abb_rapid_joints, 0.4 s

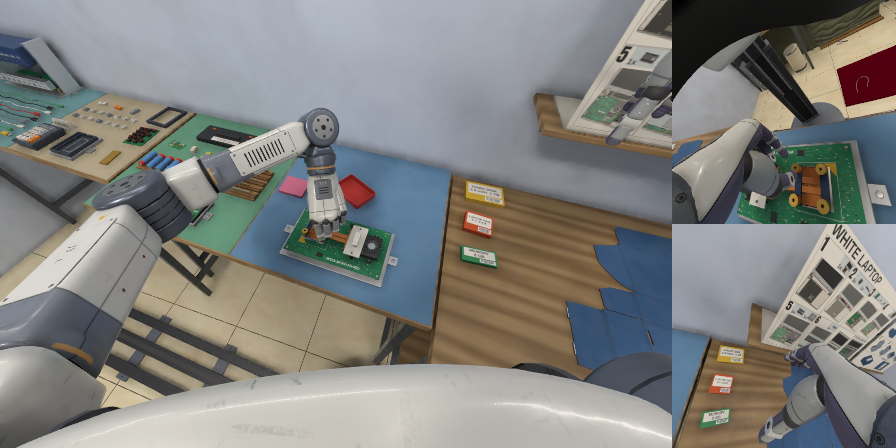R joints 135 82 -99 120 -106 115 -103, 411 -449 367, 0 0 -100, 62 -79 0, 96, tips 15 -12 123, 21 106 124, 4 106 125, -13 107 122, -28 104 102. L joints 73 10 -78 76 106 -107 -107, 455 1 86, 1 0 -100, 100 7 1, 11, tips 15 -28 125, 15 -65 125, 6 -44 75, -10 -41 66, -21 -39 59. Torso joints 679. Base. Head -5 54. Camera 124 -6 561, 59 -5 -81, -9 -100 0
T_ROB_R: MoveAbsJ [135.4,81.7,-98.5,119.9,-105.7,115.1,-103.1], vmax, fine, tool0;
T_ROB_R: g_MoveTo 96.0;
T_ROB_R: Set_thumb [15.0,-12.0,123.1];
T_ROB_R: Set_index [21.1,105.6,124.2];
T_ROB_R: Set_middle [4.0,106.3,125.3];
T_ROB_R: Set_ring [-12.5,106.7,121.6];
T_ROB_R: Set_little [-28.1,104.4,102.2];
T_ROB_L: MoveAbsJ [73.0,10.4,-77.7,75.6,106.4,-107.3,-106.6], vmax, fine, tool0;
T_ROB_L: g_MoveTo 11.0;
T_ROB_L: Set_thumb [14.7,-28.3,124.6];
T_ROB_L: Set_index [15.2,-64.8,125.3];
T_ROB_L: Set_middle [6.5,-43.8,74.5];
T_ROB_L: Set_ring [-9.8,-40.6,65.8];
T_ROB_L: Set_little [-21.2,-39.2,59.3];
Set_torso [678.7];
Set_base [0.0,0.0,0.0];
Set_head [-5.1,53.9];

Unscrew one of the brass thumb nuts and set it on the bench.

T_ROB_R: MoveAbsJ [135.6,81.4,-98.3,119.5,-105.5,115.3,-103.2], vmax, fine, tool0;
T_ROB_L: MoveAbsJ [89.8,0.7,-103.2,74.7,110.9,-109.9,-150.6], vmax, fine, tool0;
T_ROB_L: g_MoveTo 10.8;
T_ROB_L: Set_index [14.4,-65.2,125.3];
T_ROB_L: Set_middle [6.4,-43.7,73.9];
T_ROB_L: Set_little [-21.4,-39.5,59.3];
Set_torso [675.7];
